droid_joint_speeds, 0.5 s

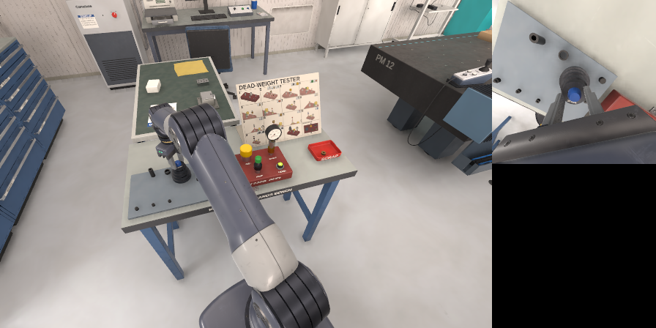R joints -7 64 44 0 71 149, 682 74 905, 0 0 -100, 61 -79 0, 39. Torso joints 526. Camera 13 117 1552, 60 -32 -73, -47 -88 0

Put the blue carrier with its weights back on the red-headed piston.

[0.00, -0.02, 0.00, 0.01, 0.01, -0.01, 1.00, 0.000]
